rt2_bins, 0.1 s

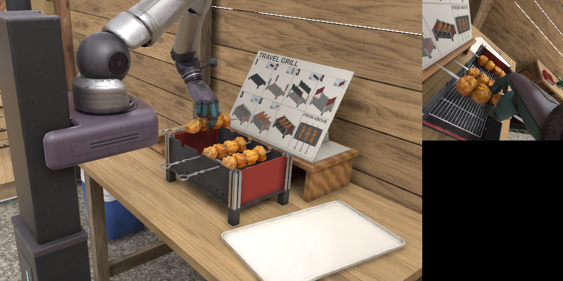R 475 168 217, 0 -1 -100, 0 -100 1, 23, tips 15 25 124, 24 58 125, 6 67 126, -10 42 56, -22 42 51. Base. Camera -339 -897 686, 57 73 -37, 79 -61 2

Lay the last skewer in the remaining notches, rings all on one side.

0 128 129 123 128 128 128 233 128 128 128 128 128 128 128 128 128 128 128 128 128 128 128 128 128 128
